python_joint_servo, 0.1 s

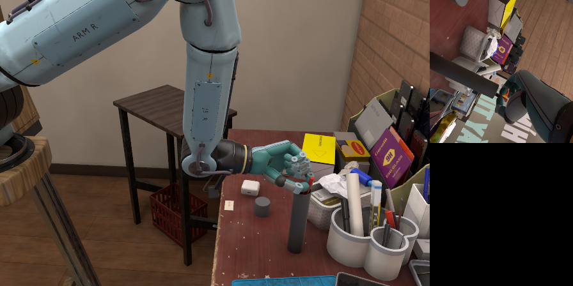R joints 2 54 21 132 6 -85 -98, 797 51 183, 84 -49 -24, 50 87 0, 0, tips 18 36 108, 18 56 109, 7 44 67, -10 42 57, -22 41 52. Torso joints 683. Camera 654 -585 624, -7 87 -48, 100 8 0
arm.servo_j([0.037, 0.947, 0.367, 2.305, 0.101, -1.477, -1.713])
arm.gripper.move(0.000)
arm.move_thumb(0.018, 0.036, 0.108)
arm.move_index(0.018, 0.056, 0.109)
arm.move_middle(0.007, 0.044, 0.067)
arm.move_ring(-0.010, 0.042, 0.057)
arm.move_little(-0.022, 0.041, 0.052)
torso.move(0.683)

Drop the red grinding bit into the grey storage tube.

arm.gripper.move(0.058)
arm.move_thumb(0.016, -0.001, 0.125)
arm.move_index(0.020, 0.097, 0.126)
arm.move_middle(0.004, 0.081, 0.121)
arm.move_ring(-0.010, 0.041, 0.061)
arm.move_little(-0.021, 0.040, 0.054)
